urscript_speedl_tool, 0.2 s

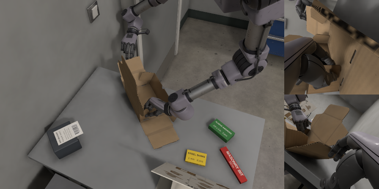R -111 936 1008, -13 80 -59, -17 -61 -78, 50, tips 15 14 124, 23 79 125, 5 79 125, -11 40 66, -27 38 59. L -27 989 666, -70 70 -13, 31 13 -94, 0, tips 11 -39 124, 21 -54 126, 5 -50 124, -12 -44 56, -28 -41 51. Base. Camera 1012, -4 78 62, 100 5 0

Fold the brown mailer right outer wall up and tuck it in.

speedl(in_tool([0.057, 0.119, 0.015, -0.17, 0.20, -0.25]), a=5) # right
rq_move(121) # right
set_thumb([0.000, 0.000, 0.000]) # right
set_index([0.000, 0.000, 0.000]) # right
set_middle([0.000, 0.000, 0.000]) # right
set_ring([0.000, 0.000, 0.000]) # right
set_little([0.000, 0.000, 0.000]) # right
speedl(in_tool([0.000, 0.000, 0.000, 0.00, 0.00, 0.00]), a=5) # left
rq_move(254) # left
set_thumb([0.000, 0.000, 0.000]) # left
set_index([0.000, 0.000, 0.000]) # left
set_middle([0.000, 0.000, 0.000]) # left
set_ring([0.000, 0.000, 0.000]) # left
set_little([0.000, 0.000, 0.000]) # left
set_base([0.000, 0.000, 0.00])
